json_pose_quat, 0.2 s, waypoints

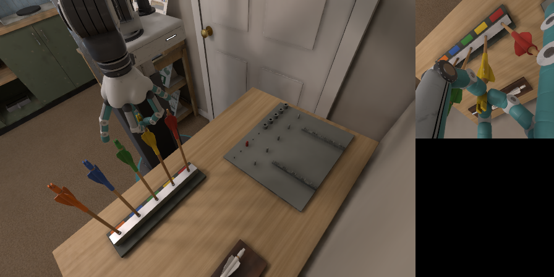R 492 -230 362, 0 -2 -100, 100 -5 0, 7, tips 0 -11 131, 99 -32 140, 6 9 132, -8 10 132, -89 -29 145. Base. Camera 889 -357 718, -50 41 -76, 72 68 -11
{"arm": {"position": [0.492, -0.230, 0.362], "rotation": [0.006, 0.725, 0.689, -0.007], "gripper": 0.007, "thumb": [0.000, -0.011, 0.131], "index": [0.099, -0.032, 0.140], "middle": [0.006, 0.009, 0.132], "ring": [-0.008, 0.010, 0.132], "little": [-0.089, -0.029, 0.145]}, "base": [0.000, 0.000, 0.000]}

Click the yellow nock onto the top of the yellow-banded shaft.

{"arm": {"position": [0.493, -0.230, 0.365], "gripper": 0.000, "thumb": [0.000, -0.006, 0.128], "index": [0.100, -0.032, 0.140], "middle": [0.005, 0.007, 0.131], "ring": [-0.005, 0.004, 0.128]}}
